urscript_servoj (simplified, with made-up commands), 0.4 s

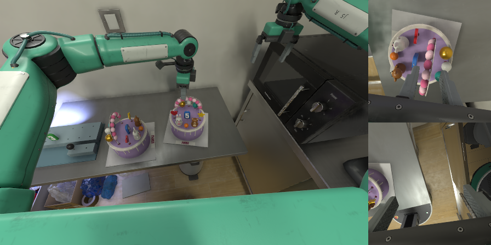R joints 104 51 -89 82 -83 102 -149, 653 -380 348, 0 1 -100, 0 -100 -1, 110. L joints 98 10 -98 82 98 -85 -29, 610 -40 223, 0 1 -100, 98 -18 0, 34. Torso joints 674. Base. Camera 132 -7 637, 61 -4 -79, -7 -100 0
right: servoj([1.8067, 0.8944, -1.5525, 1.4238, -1.4472, 1.7873, -2.5966])
right: rq_move(0)
left: servoj([1.7081, 0.1794, -1.7083, 1.4308, 1.7116, -1.4849, -0.5131])
left: rq_move(176)
set_torso([0.674])
set_base([0.000, 0.000, 0.0000])

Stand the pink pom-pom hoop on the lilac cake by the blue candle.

right: servoj([1.8053, 0.8941, -1.5531, 1.4240, -1.4478, 1.7857, -2.5964])
left: servoj([1.8061, 0.3020, -1.6642, 1.5905, 1.7846, -1.5509, -0.4647])
left: rq_move(83)
set_torso([0.675])
set_base([0.000, 0.000, -0.0002])
